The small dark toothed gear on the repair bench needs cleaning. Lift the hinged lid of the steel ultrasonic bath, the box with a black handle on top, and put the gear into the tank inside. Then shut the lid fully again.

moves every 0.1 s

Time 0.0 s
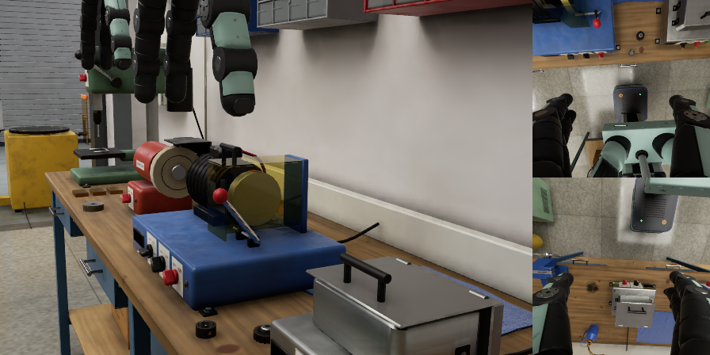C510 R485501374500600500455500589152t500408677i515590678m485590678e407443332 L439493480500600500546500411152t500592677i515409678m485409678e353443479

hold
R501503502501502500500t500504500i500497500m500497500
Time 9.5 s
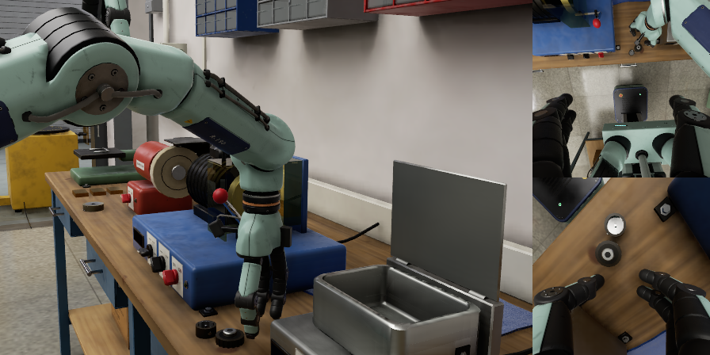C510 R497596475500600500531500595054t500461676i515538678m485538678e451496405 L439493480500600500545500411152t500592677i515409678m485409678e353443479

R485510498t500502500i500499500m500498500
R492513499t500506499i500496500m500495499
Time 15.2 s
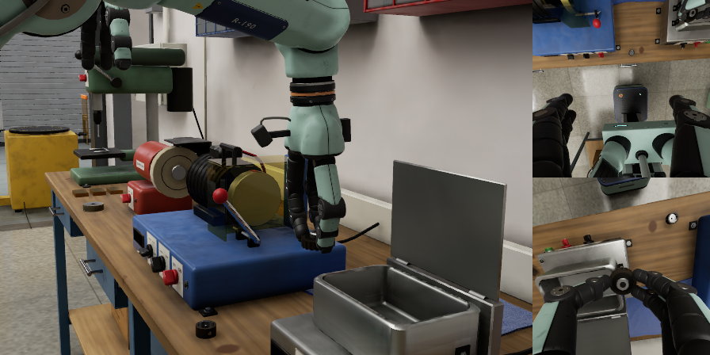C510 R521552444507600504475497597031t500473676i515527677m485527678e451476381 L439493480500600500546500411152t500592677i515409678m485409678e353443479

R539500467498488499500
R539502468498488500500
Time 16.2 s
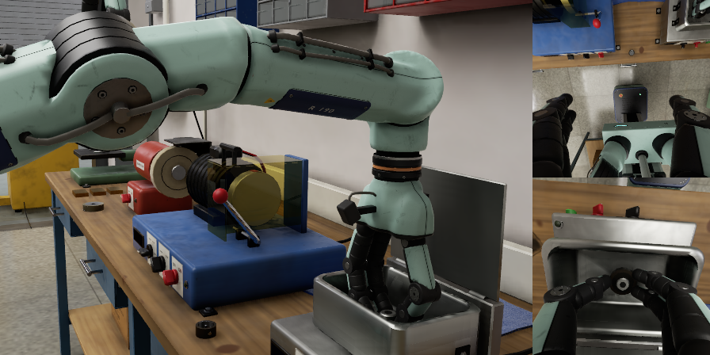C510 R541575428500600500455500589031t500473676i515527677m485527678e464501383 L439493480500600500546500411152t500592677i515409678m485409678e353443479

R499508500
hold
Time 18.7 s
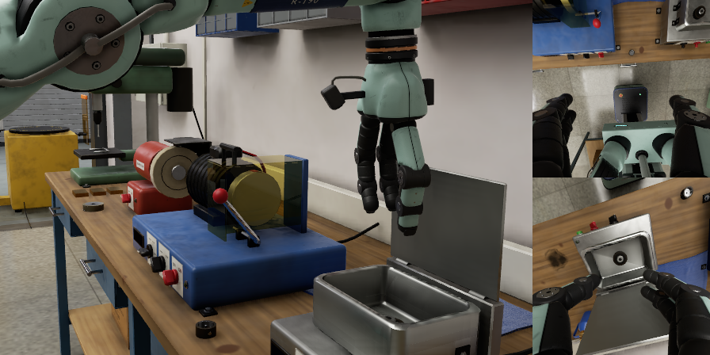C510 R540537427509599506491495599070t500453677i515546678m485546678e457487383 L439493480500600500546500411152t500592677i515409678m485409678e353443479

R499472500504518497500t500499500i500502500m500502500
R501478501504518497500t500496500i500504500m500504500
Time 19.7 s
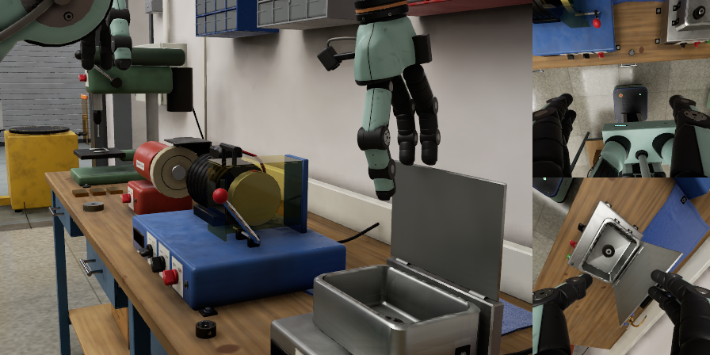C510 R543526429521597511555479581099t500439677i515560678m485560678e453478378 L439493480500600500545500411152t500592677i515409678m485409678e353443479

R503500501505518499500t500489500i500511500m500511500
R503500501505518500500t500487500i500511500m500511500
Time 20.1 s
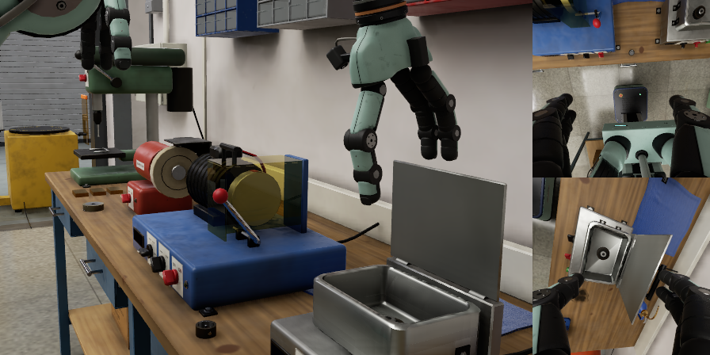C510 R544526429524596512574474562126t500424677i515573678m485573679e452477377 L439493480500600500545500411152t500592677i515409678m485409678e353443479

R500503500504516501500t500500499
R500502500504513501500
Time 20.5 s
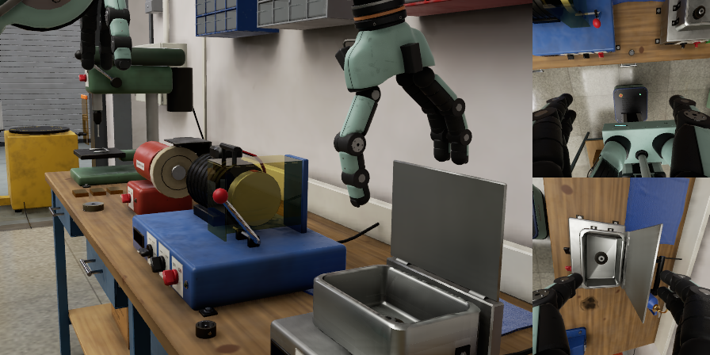C510 R544527430525596513585472545127t500424676i515574678m485574678e451475377 L439493480500600500545500411152t500592677i515409678m485409678e353443479

R500500500500501500500
hold
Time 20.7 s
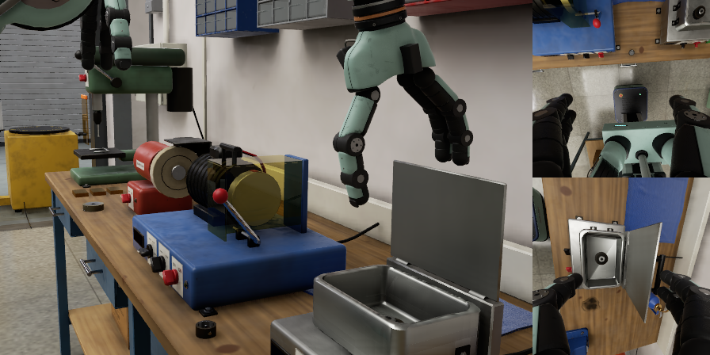C510 R544527429525596513586472544127t500424676i515574678m485574678e451475377 L439493480500600500545500411152t500592677i515409678m485409678e353443479

hold
hold
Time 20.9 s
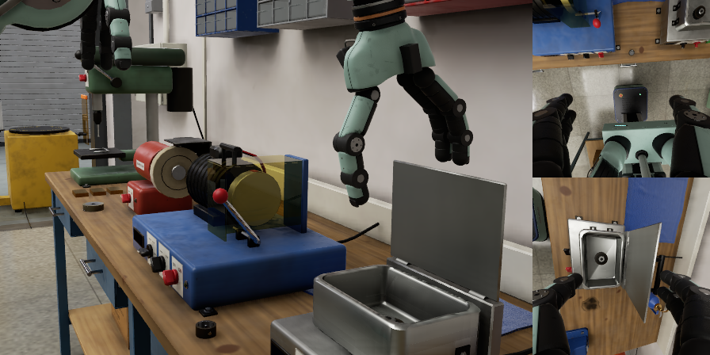C510 R544527430525596513586472544127t500424676i515574678m485574678e451475377 L439493480500600500545500411152t500592677i515409678m485409678e353443479

R500509500
R500518500
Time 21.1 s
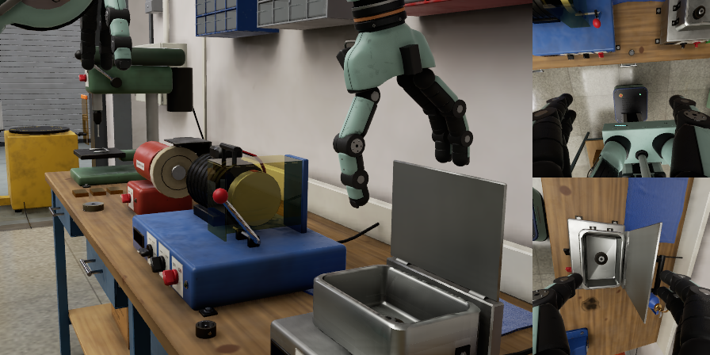C510 R544528430525596512586472544127t500424676i515574678m485574678e451475376 L439493480500600500545500411152t500592677i515409678m485409678e353443479

R499521499
R496519498501500499500
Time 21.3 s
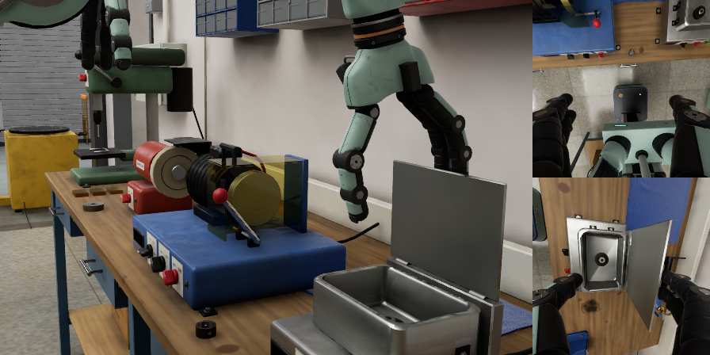C510 R544533430525596512586472544128t500424676i515574678m485574678e451475375 L439493480500600500545500411152t500592677i515409678m485409678e353443479

R488514494502500498500
R481509490502500497500
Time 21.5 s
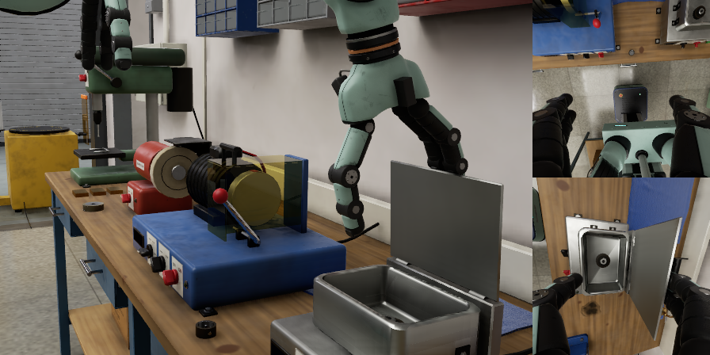C510 R542537429526596513585471543128t500424676i515575678m485575678e449471371 L440493480500600500546500411152t500592677i515409678m485409678e353443479

R476507487502500496500e480472467
R474510487502500495500
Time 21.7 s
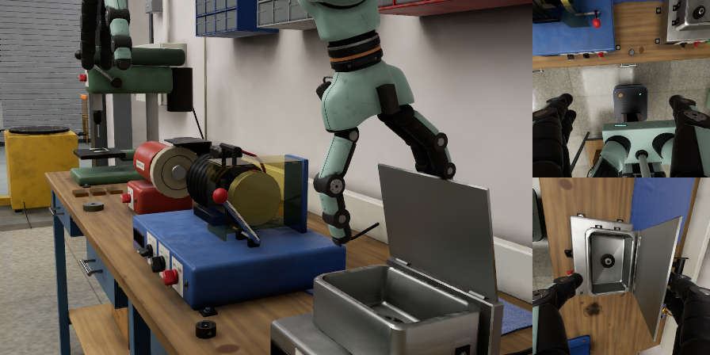C510 R537538426529595515584468543128t500424676i515575678m485575678e445465364 L439493480500600500545500411152t500592677i515409678m485409678e353443479

R473514486502500495500
R471519486503500496500
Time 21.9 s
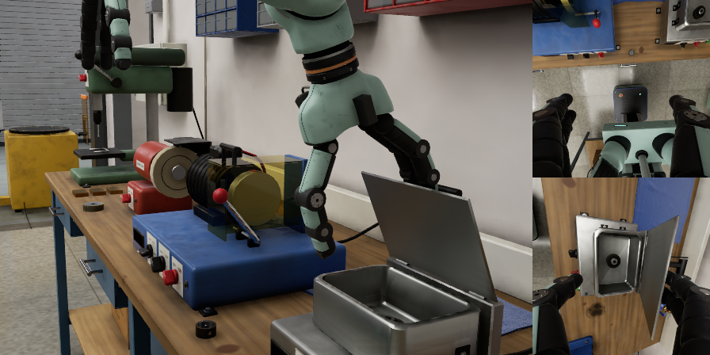C510 R532541423533593516583463542128t500424676i515575678m485575678e440460358 L439493480500600500545500411152t500592677i515409678m485409678e353443479

R471523486503500496500
R473527486503500495500
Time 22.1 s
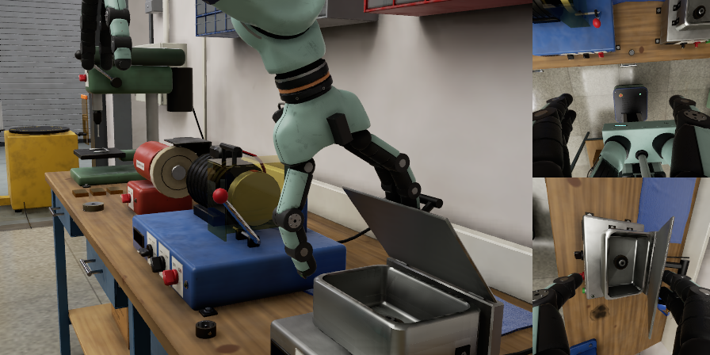C510 R526546420536591518582459541128t500424676i515575678m485575678e436456353 L439493480500600500546500411152t500592677i515409678m485409678e353443479

R476530488503500495500
R480530490502500496500
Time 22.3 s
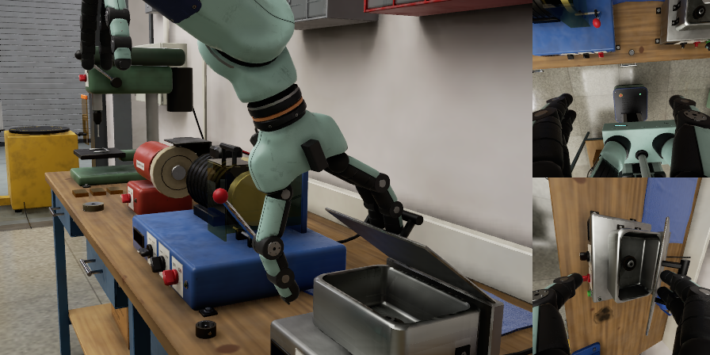C510 R521552418540589520580455540128t500424676i515575678m485575678e432453350 L439493480500600500545500411152t500592677i515409678m485409678e353443479

R485528493502500497500
R489525495502500497500
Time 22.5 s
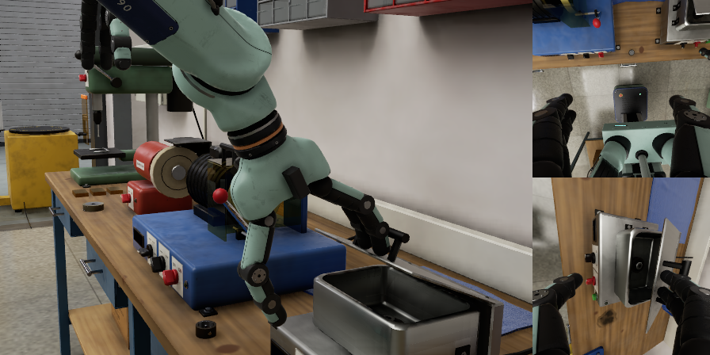C510 R517558416543588522579452539128t500424676i515574678m485575678e431452349 L439493480500600500546500411152t500592677i515409678m485409678e353443479

R492523496501500497500
R493520497
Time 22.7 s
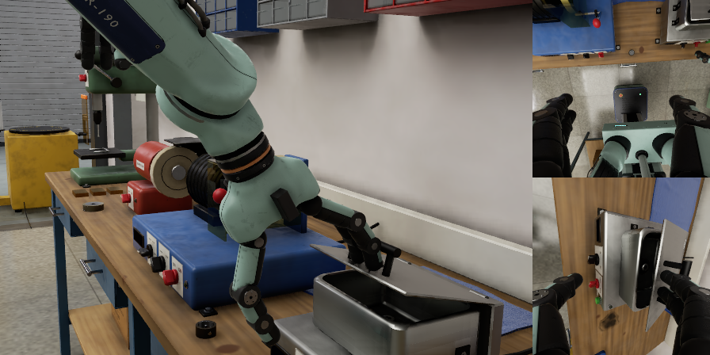C510 R516563415545586523577450539128t500424676i515574678m485575678e430452350 L439493480500600500545500411152t500592677i515409678m485409678e353443479

R494517497500500499500
R496515498m500500499
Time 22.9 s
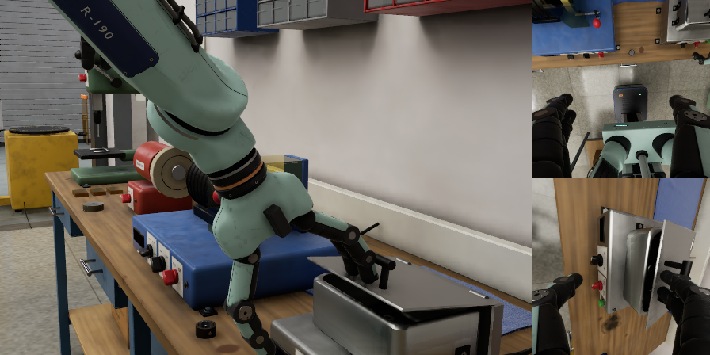C510 R514566414546586523577449539128t500424676i515574678m485574678e430452352 L439493480500600500545500411152t500592677i515409678m485409678e353443479

R497512498
R498507499500500500500i500501499
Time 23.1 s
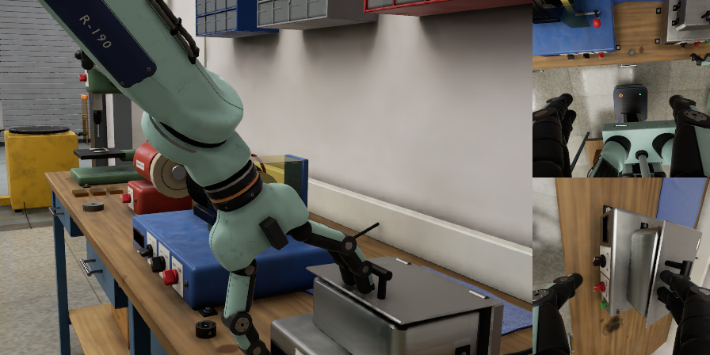C510 R514569414546586523577449539127t500424676i515574678m485574678e430452353 L439493480500600500545500411152t500592677i515409678m485409678e353443479

Rm500501500
hold
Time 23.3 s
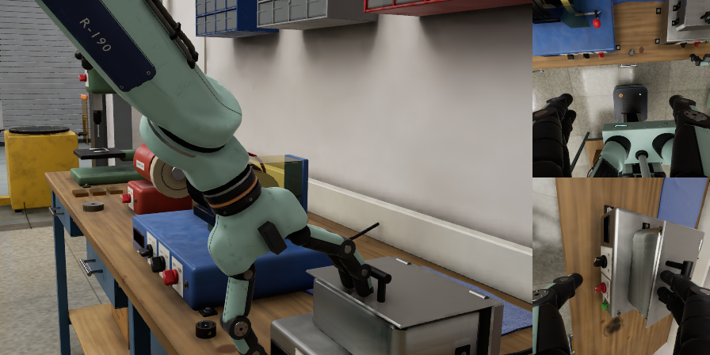C510 R513570414546586523576448539128t500424676i515574678m485574678e430452354 L439493480500600500546500411152t500592677i515409678m485409678e353443479

hold
R496492498
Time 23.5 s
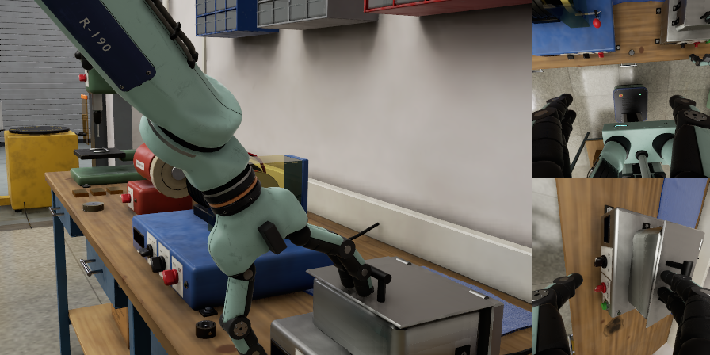C510 R513570414546586523577449539128t500424676i515575678m485575678e430452354 L439493480500600500546500411152t500592677i515409678m485409678e353443479

R492483496
R489473494500500501500
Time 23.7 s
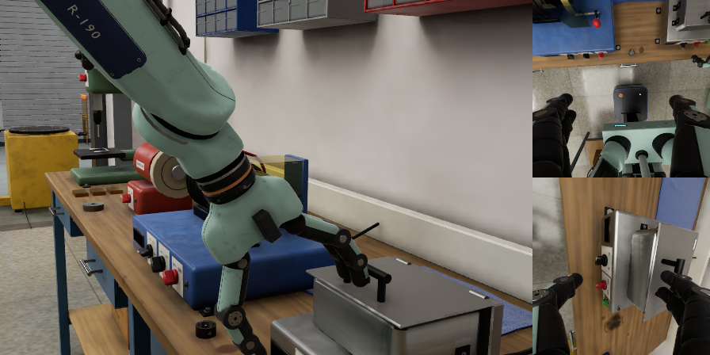C510 R511565413546586523576448539128t500424676i515575678m485575678e428451351 L439493480500600500545500411152t500592677i515409678m485409678e353443479

R488466494499500503500
R488461494498500505500
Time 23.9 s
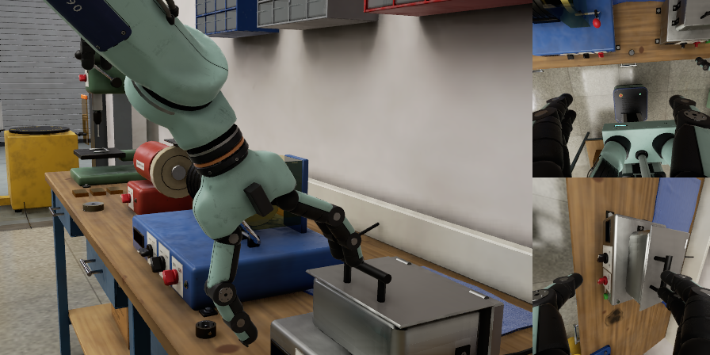C510 R509557411544587522578451539128t500424676i515575678m485575678e424449347 L439493480500600500545500411152t500592677i515409678m485409678e353443479

R488458495497500505500
R489459495497499505500
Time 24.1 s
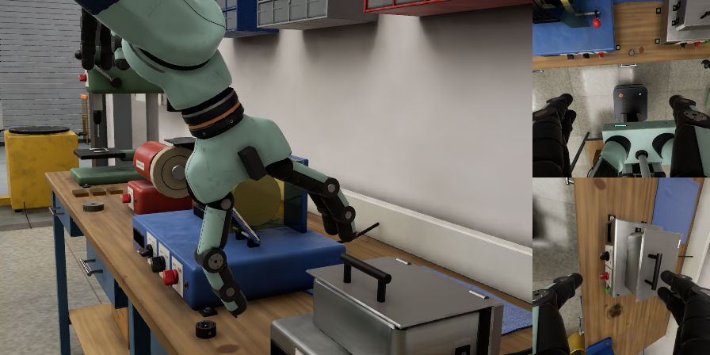C510 R506548410541589521579454540128t500424676i515575677m485575678e420447343 L439493480500600500545500411152t500592677i515409678m485409678e353443479

R490463495498499505500
R492472496498500504500
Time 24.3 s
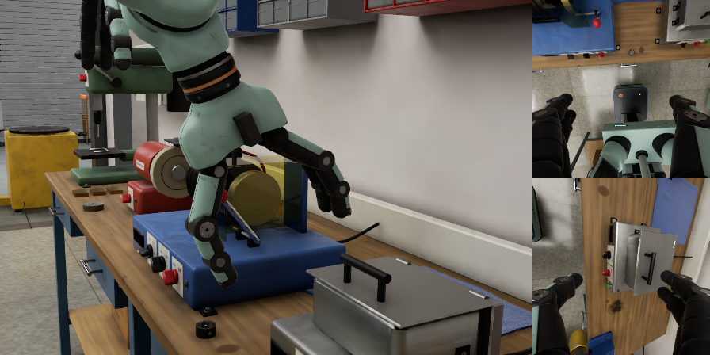C510 R504541409538590520580457541128t500424676i515575677m485575678e417446340 L439493480500600500546500411152t500592677i515409678m485409678e353443479

R494480498498500503500
R497489500499500502500
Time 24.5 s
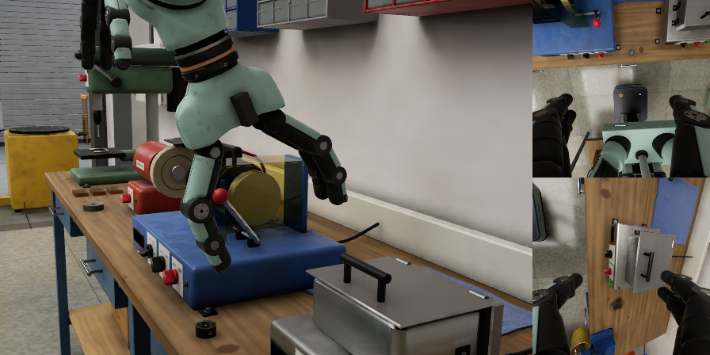C510 R503538409537591519581459542128t500424676i515575677m485575678e415445340 L439493480500600500545500411152t500592677i515409678m485409678e353443479

R499496500
hold
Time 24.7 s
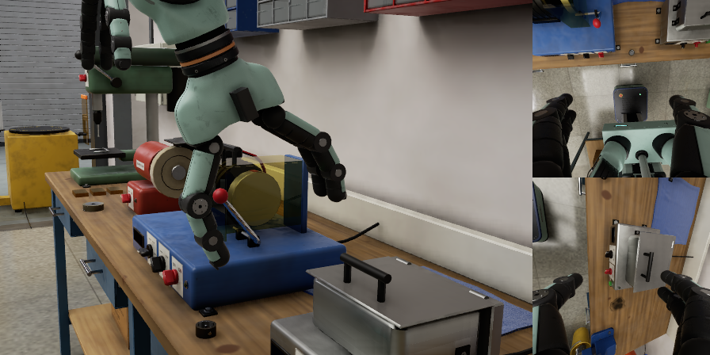C510 R503537409536591519581459542128t500424676i515575677m485575678e415445339 L439493480500600500546500411152t500592677i515409678m485409678e353443479

hold
hold
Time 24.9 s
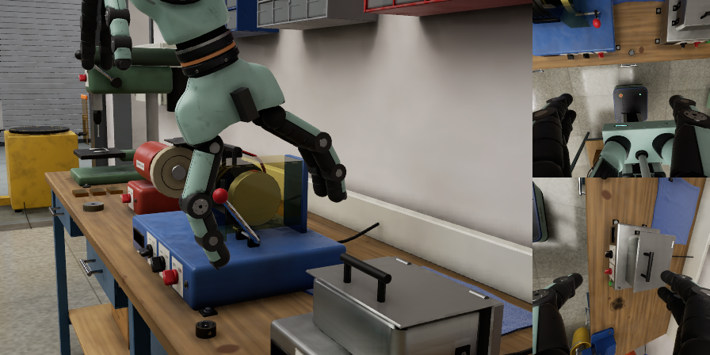C510 R503537409536591519581459542128t500424676i515575677m485575678e415445339 L439493480500600500545500411152t500592677i515409678m485409678e353443479

hold
hold
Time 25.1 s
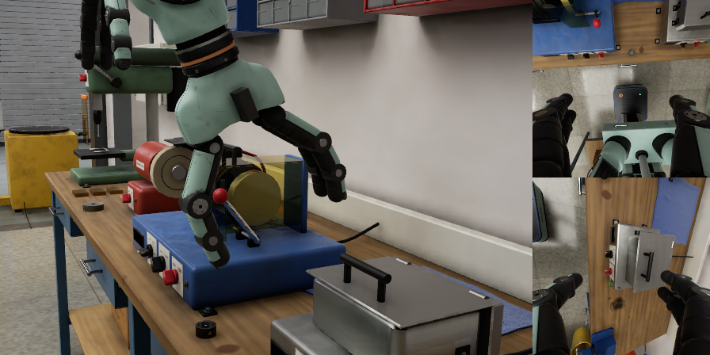C510 R503537409536591519581459542128t500424676i515575677m485575678e415445339 L439493480500600500545500411152t500592677i515409678m485409678e353443479

hold
hold
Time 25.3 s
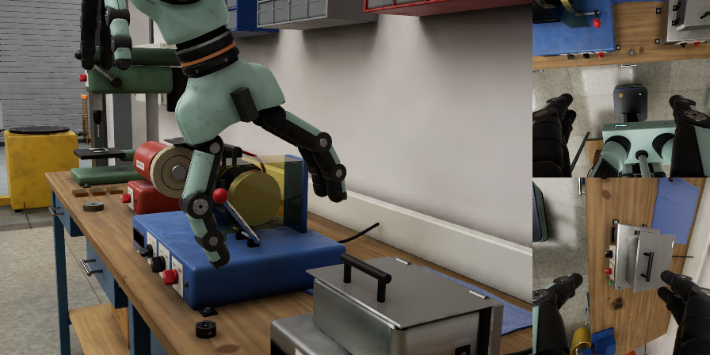C510 R503537409536591518581459542128t500424676i515575677m485575678e415445340 L439493480500600500545500411152t500592677i515409678m485409678e353443479

done
